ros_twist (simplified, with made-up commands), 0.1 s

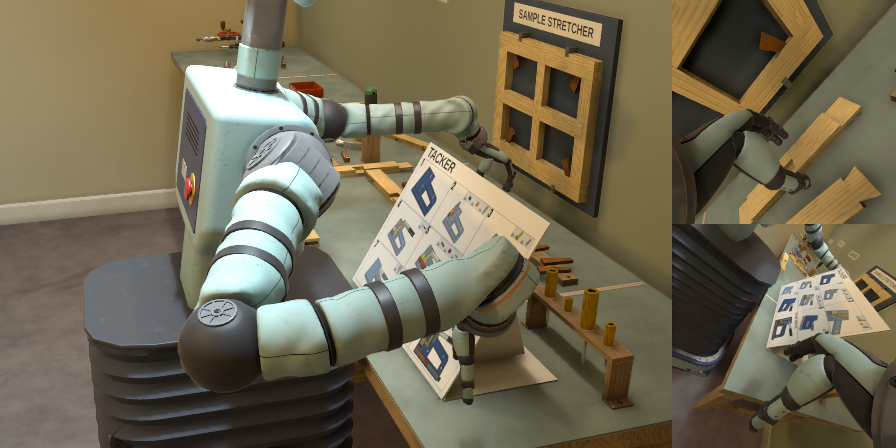R 221 -421 141, 0 0 -100, 34 94 0, 81, tips 13 -10 103, 18 89 104, 3 90 105. L 665 374 69, 0 2 -100, -100 0 0, 55, tips 12 -6 105, 18 -73 105, 3 -73 106. Base. Camera -181 -1213 693, 26 89 -37, 96 -28 0

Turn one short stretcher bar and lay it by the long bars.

right_twist: {linear: {x: 0.000, y: 0.000, z: 0.000}, angular: {x: 0.00, y: 0.00, z: 0.00}}
right_gripper: {position: 0.081}
right_thumb: {thumb_x: 0.000, thumb_y: 0.000, thumb_z: 0.000}
right_index: {index_x: 0.000, index_y: 0.000, index_z: 0.000}
right_middle: {middle_x: 0.000, middle_y: 0.000, middle_z: 0.000}
left_twist: {linear: {x: 0.064, y: 0.114, z: -0.009}, angular: {x: -0.04, y: 0.02, z: 0.19}}
left_gripper: {position: 0.056}
left_thumb: {thumb_x: 0.000, thumb_y: 0.000, thumb_z: 0.000}
left_index: {index_x: 0.000, index_y: 0.000, index_z: 0.000}
left_middle: {middle_x: 0.000, middle_y: 0.000, middle_z: 0.000}
cmd_vel: {linear: {x: 0.000, y: 0.000}, angular: {z: 0.00}}
